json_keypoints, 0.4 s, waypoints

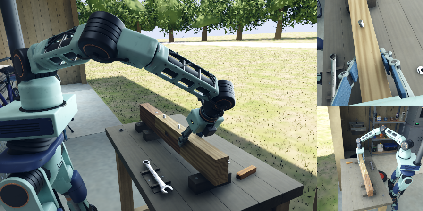R 538 -31 108, -21 62 -76, 95 32 0, 49. Base. Camera 367 -830 492, 7 95 -29, 99 -9 -4
{"arm": {"points": [562.7, -104.7, 198.8, 504.9, -42.0, 107.6, 570.5, -19.7, 107.6]}, "base": [0.0, 0.0, 0.000]}

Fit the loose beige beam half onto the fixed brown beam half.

{"arm": {"points": [562.7, -104.6, 197.9, 490.6, -46.8, 106.6, 584.7, -14.9, 106.6]}}
